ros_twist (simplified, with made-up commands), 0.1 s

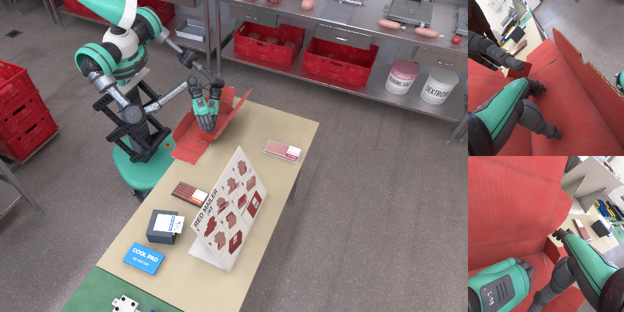R 561 -74 907, -1 12 -99, 73 -68 -9, 96, tips 15 -37 106, 21 130 107, 4 131 108, -13 131 104, -31 125 83. L 535 2 815, 2 -1 -100, -12 99 -1, 90, tips 15 7 124, 21 -99 125, 3 -98 124, -13 -100 122, -28 -100 105. Base. Camera 1221 -1162 2119, -27 59 -77, 90 43 1

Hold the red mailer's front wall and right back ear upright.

right_twist: {linear: {x: -0.039, y: 0.001, z: -0.067}, angular: {x: 0.00, y: 0.00, z: 0.00}}
right_gripper: {position: 0.096}
right_thumb: {thumb_x: 0.000, thumb_y: 0.000, thumb_z: 0.000}
right_index: {index_x: 0.000, index_y: 0.000, index_z: 0.000}
right_middle: {middle_x: 0.000, middle_y: 0.000, middle_z: 0.000}
right_ring: {ring_x: 0.000, ring_y: 0.000, ring_z: 0.000}
right_little: {little_x: 0.000, little_y: 0.000, little_z: 0.000}
left_twist: {linear: {x: 0.000, y: 0.000, z: 0.000}, angular: {x: 0.00, y: 0.00, z: 0.00}}
left_gripper: {position: 0.088}
left_thumb: {thumb_x: 0.000, thumb_y: 0.000, thumb_z: 0.000}
left_index: {index_x: 0.000, index_y: 0.000, index_z: 0.000}
left_middle: {middle_x: 0.000, middle_y: 0.000, middle_z: 0.000}
left_ring: {ring_x: 0.000, ring_y: 0.000, ring_z: 0.000}
left_little: {little_x: 0.000, little_y: 0.000, little_z: 0.000}
cmd_vel: {linear: {x: 0.000, y: 0.000}, angular: {z: 0.00}}
